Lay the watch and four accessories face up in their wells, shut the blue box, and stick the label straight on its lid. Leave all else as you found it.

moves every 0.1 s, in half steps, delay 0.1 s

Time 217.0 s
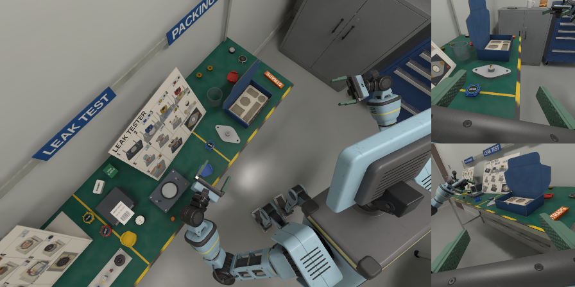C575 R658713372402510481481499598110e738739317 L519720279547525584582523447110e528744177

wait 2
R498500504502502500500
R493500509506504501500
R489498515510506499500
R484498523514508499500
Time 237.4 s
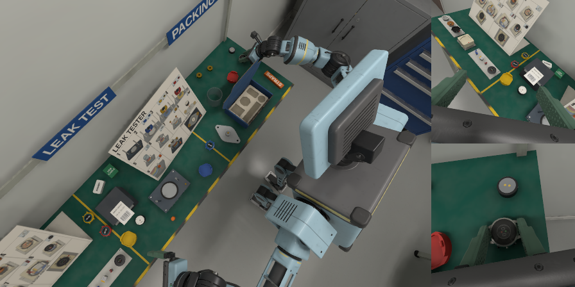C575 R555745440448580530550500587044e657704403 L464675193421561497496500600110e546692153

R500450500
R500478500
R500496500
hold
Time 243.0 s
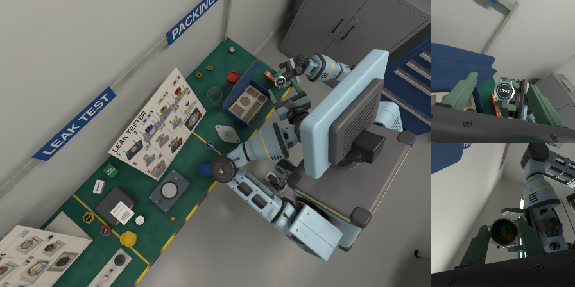C575 R579685366436462433548548426044e690719397 L577672354480529594586460531078e523693278

hold
hold
L501508510
L504520522
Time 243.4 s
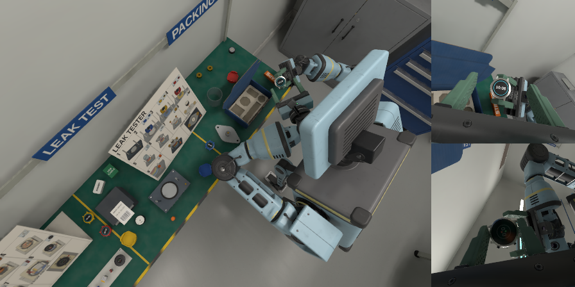C575 R579685366436462433548548426044e690719397 L578673355481529594587460530078e524692279

L505530533500502498500
L507536539
L505532535
L504526526
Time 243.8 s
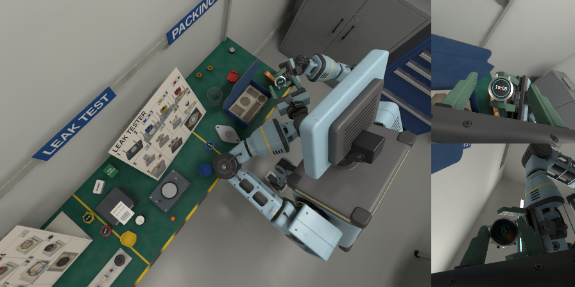C575 R579685366436462433548548426044e690719397 L580679362482529594586459529078e526696281

L502518518
L499510512
hold
hold
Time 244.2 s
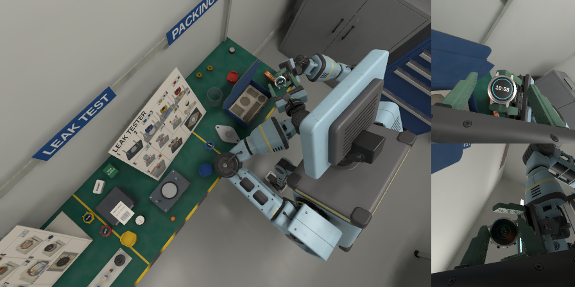C575 R579685366436462433548548426044e690719397 L580683366482529594586459529078e527699282

L500500498500500500464
hold
L500500500
hold
hold
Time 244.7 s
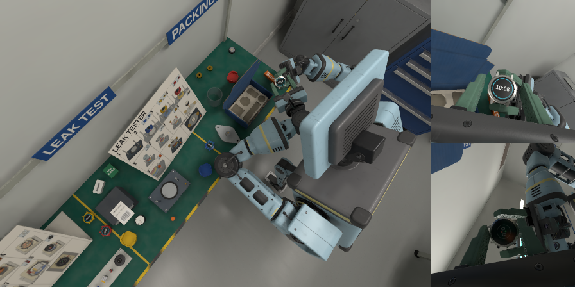C575 R579685366436462433548548426044e690719397 L580683366482529594586459529049e527699282

hold
hold
L498502500500500500494
R500500500
hold
L500500500
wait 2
R500500500500500500516
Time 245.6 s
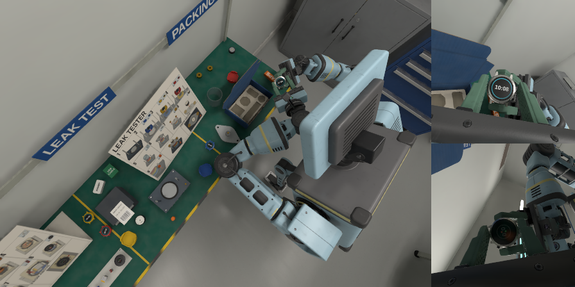C575 R579686366436462433548548426044e690719397 L580683366482529594586459529046e527699281

hold
hold
hold
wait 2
R501508506
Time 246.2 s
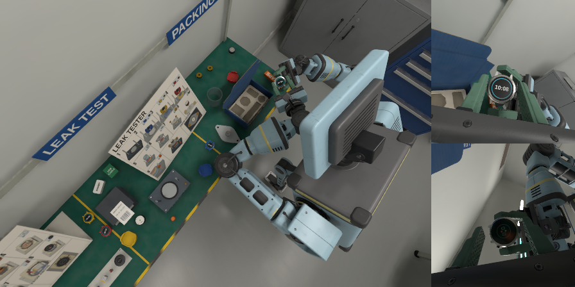C575 R579685366436462433548548427060e690719397 L580683366482529594586459529046e527699281

R506526519
R508538529 L500496498
R507540533 L499490492500500502500
R506530523 L497484488
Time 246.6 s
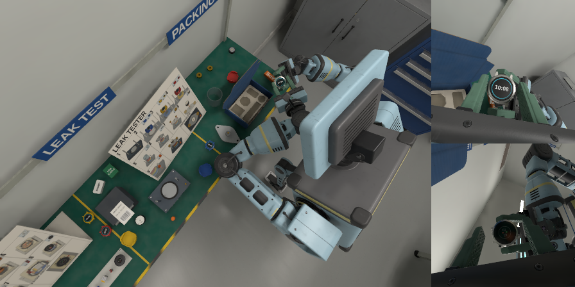C575 R580690369435462434548548426060e691720396 L580682366482529594586459529046e527699281

R503514510 L497482486500498500500
L499486490500498500500
hold
L500498500
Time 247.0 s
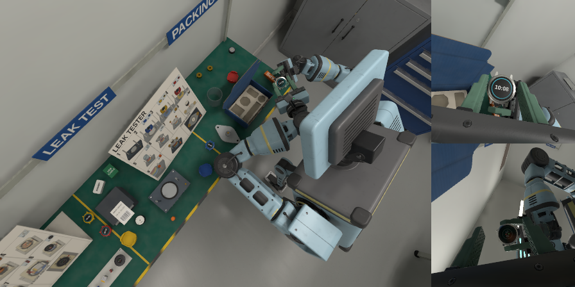C575 R581694373436462433548548426060e691721395 L579679363481529594586460530046e527697281

hold
hold
R497502508506500499506 L493512493496496500500
R497504518512500499500 L485526489490492501500e493494493
R494504530522500498500 L475542482480488500500e487474489
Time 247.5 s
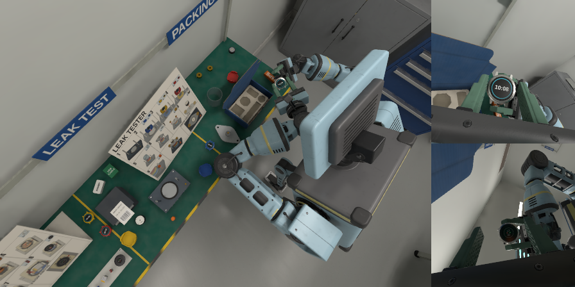C575 R580695374435465432548550428066e691720396 L578681362479531593586460532046e526697281

R493506540530500497500 L468556475474484500500e481456482
R492508547536498497500 L460564469470480499500e482450480
R490508549537500495500 L459566466468478499500e484448481
R490510549537500495500 L460566469468478501500e489450485
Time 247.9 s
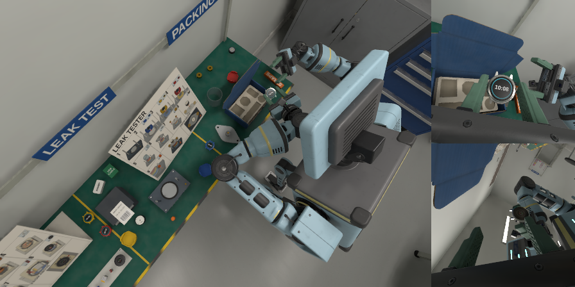C575 R579696383435483426550565442066e687716399 L571694356468548582581469550046e523689278

R492508549536500497500 L462564469468480501500e491452485
R492508549538500497500 L461566467468480499500e495462488
R490508549539500495500 L461564467468478499500e497470492
R490508551537500495500 L463564467470480499500e500480496
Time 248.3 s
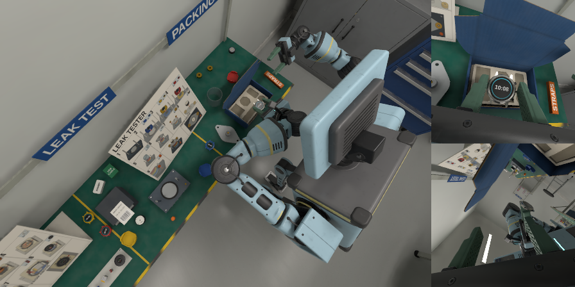C575 R577698394435506424551577462066e681710402 L563708349457566562572484568046e521679274

R492510551536500497500 L467560467472482500500e500482498
R492508551538500497500 L474544476478486500500e504478498
R491508553539500495500 L483528485486490501500e504482500
R490510551537500495500 L493512491492494499500e502498502
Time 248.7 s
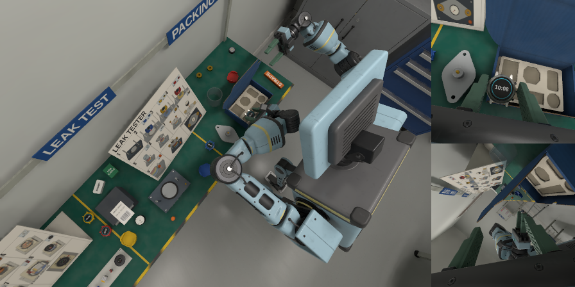C575 R575700405436529429554583485066e673705404 L556720344450575543563498578046e521675274

R488512549536500497500 Le502502502
R482518543536500497500
R479526538538502497500
R475530534539502495500
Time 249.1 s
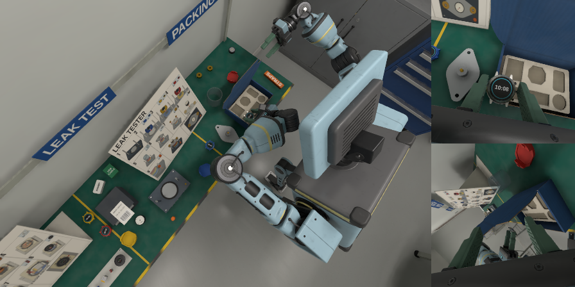C575 R572703415437549440556582508066e666700405 L556721343449576540562500579046e521674274

R473530534539500495500
R471530534536500497500
R471530534538500497500
R473530534538500497500
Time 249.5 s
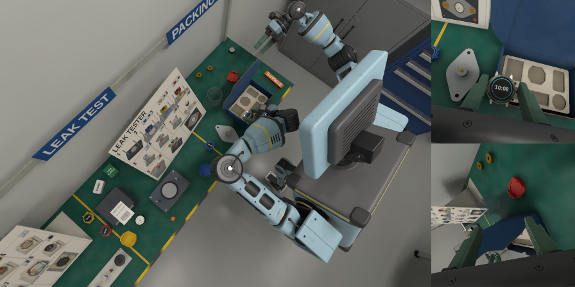C575 R566710423438566456558575531066e661697405 L556721343449576540562500579046e521674274

R473530534538500497500
R473530534536500497500
R473528536536500497500
R473526536538502497500
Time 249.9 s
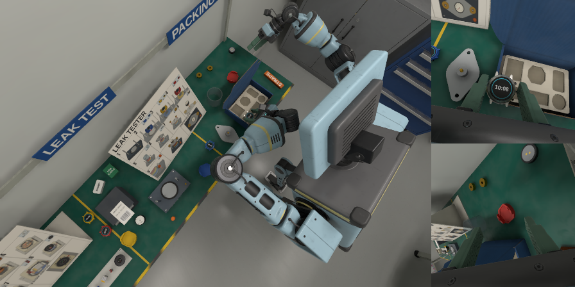C575 R560717431440577477560562551066e656695405 L556721343449576540562500579046e521674274

R473526534538502497500
R473526534538500497500
R471526536538500497500
R473524536536500497500
